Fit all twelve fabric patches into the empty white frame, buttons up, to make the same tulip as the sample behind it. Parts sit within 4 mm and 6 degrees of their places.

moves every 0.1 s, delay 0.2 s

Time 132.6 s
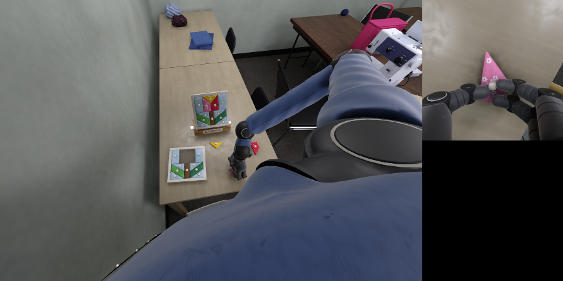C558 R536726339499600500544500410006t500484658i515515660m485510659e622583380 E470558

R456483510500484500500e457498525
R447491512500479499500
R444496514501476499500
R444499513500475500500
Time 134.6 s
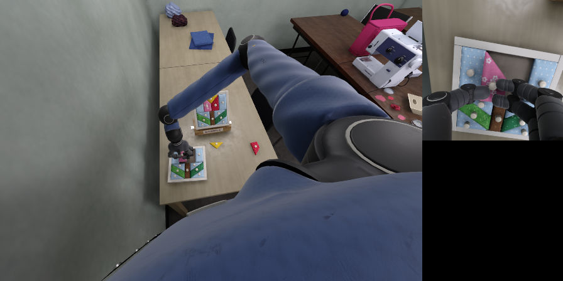C558 R455720359500600500598500518006t500484658i515515660m485510659e540583402 E470558

R501504498500501500500
R502507498
R501508499
R500507499
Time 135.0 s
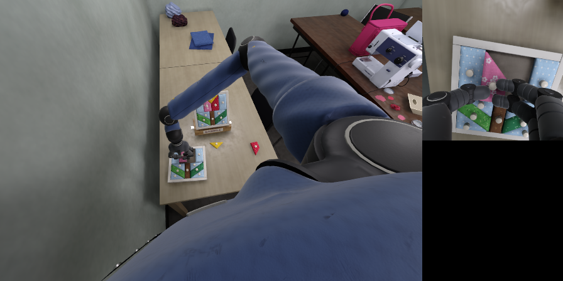C558 R455722359500600499598500518006t500484658i515515660m485510659e541584402 E470558

R500506499t500501500i500497498
R499505499
R499503498
R498501497
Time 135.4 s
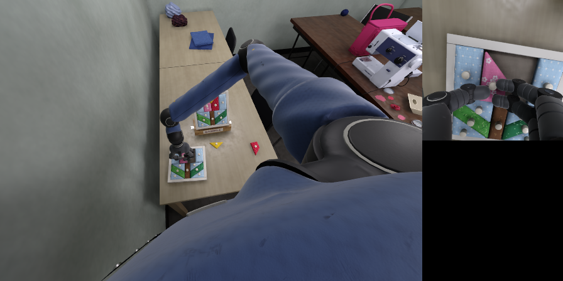C558 R455726359500600499598500517006t500484658i515515660m485510659e540586401 E470558

R498500497
R498499498
hold
hold
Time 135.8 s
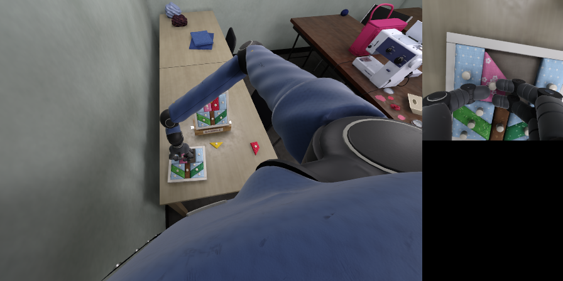C558 R455726358500600499598500517005t500484658i515514660m485510659e540587401 E470558

hold
Ri500499500
Rt500499500i500499500
Rt500498500i500502500m500502500
Rt500497500i500503500m500503500
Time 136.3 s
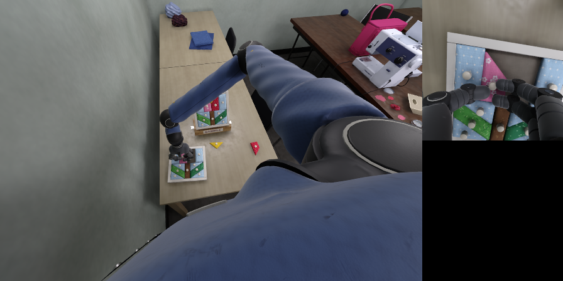C558 R455726358500600499598500517006t500484658i515515660m485510659e540587401 E470558

Rt500496500i500504500m500504500
Rt500497500
Ri500501500m500502500
hold
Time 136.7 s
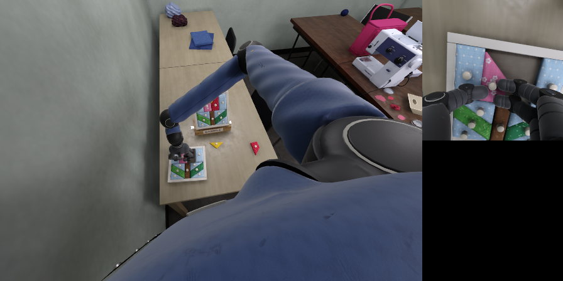C558 R455726358500600499598500517012t500481658i515518660m485513659e540587401 E470558

Ri500499500
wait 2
R500494499t500498500i500502500m500506500
R501487499i500503500m500506501
R507478500
R517474502501501500500
